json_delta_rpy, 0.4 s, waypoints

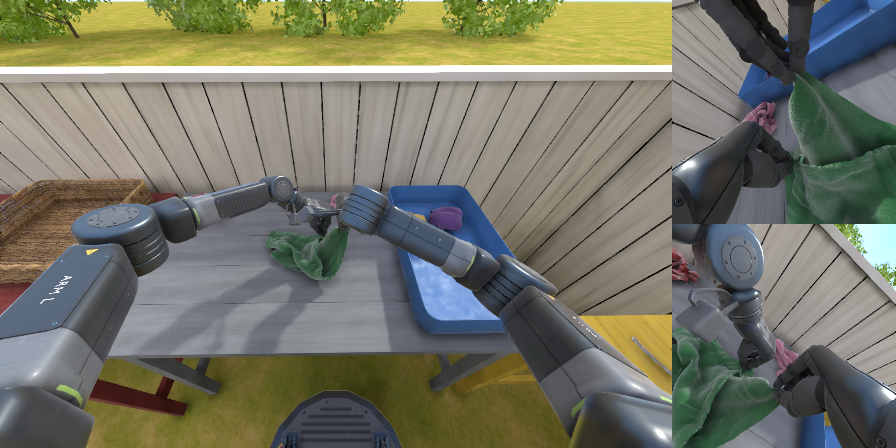R 520 -20 953, 17 2 -98, 98 9 18, 0, tips 15 40 124, 22 52 126, 4 51 126, -13 47 121, -28 49 109. L 591 47 850, 1 -3 -100, -39 92 -4, 0, tips 16 -44 124, 22 -51 126, 6 -43 124, -13 -48 121, -28 -50 110. Base. Head 0 43. Camera 97 0 1386, 70 0 -71, 0 -100 0

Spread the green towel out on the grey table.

{"right": {"position": {"x": -0.3, "y": 0.4, "z": 0.3}, "thumb": {"thumb_x": 4.4, "thumb_y": 32.3, "thumb_z": -18.0}, "index": {"index_x": -3.2, "index_y": -21.3, "index_z": -10.5}, "middle": {"middle_x": 1.1, "middle_y": -10.3, "middle_z": -5.8}, "ring": {"ring_x": 0.0, "ring_y": 0.3, "ring_z": 0.0}, "little": {"little_x": 0.1, "little_y": 0.5, "little_z": 0.0}}, "left": {"position": {"x": -17.6, "y": 36.3, "z": 30.0}, "rotation": {"roll": -0.3, "pitch": 0.1, "yaw": 6.8}, "thumb": {"thumb_x": 3.0, "thumb_y": -33.1, "thumb_z": -18.8}, "index": {"index_x": -3.2, "index_y": 22.6, "index_z": -10.6}, "middle": {"middle_x": -1.2, "middle_y": 5.6, "middle_z": -4.0}, "ring": {"ring_x": 0.0, "ring_y": 0.2, "ring_z": -0.1}, "little": {"little_x": 0.1, "little_y": 0.1, "little_z": 0.0}}, "base": {"forward": 0.0, "left": -0.1, "turn_left": 0.0}}
